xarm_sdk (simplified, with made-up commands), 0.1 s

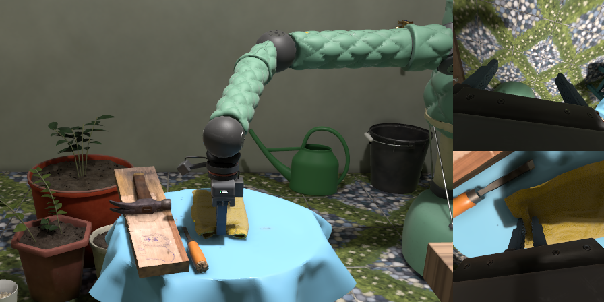R 566 -960 438, 0 0 -100, -100 2 0, 14. L 762 -13 651, 0 0 -100, 0 -100 0, 110. Camera 1724 -1057 1016, -94 8 -33, 8 100 3
right.set_servo_cartesian([565.5, -959.8, 438.3, -179.7, 0.2, -91.2])
right.set_gripper_position(109)
left.set_servo_cartesian([762.4, -13.5, 650.5, -179.9, 0.1, 0.0])
left.set_gripper_position(850)

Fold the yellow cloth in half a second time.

right.set_servo_cartesian([565.8, -960.1, 434.8, -179.8, 0.3, -91.3])
right.set_gripper_position(86)
left.set_servo_cartesian([762.4, -13.3, 650.6, -179.9, 0.1, 0.0])
